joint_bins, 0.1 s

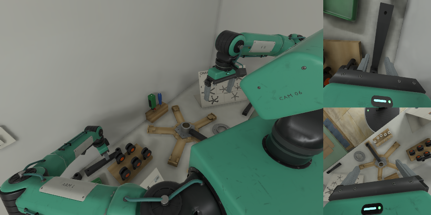R joints 109 42 -75 127 -62 102 -89, 381 -142 468, 0 -1 -100, 0 100 -1, 110. L joints 78 55 -104 83 85 -66 136, 614 415 62, 0 0 -100, 96 27 -1, 46. Torso joints 684. Base. Camera -3 282 852, 70 -29 -65, -42 -90 -5

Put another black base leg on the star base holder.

128 128 128 129 128 128 128 255 124 126 127 124 127 132 127 106 129 128 128 128
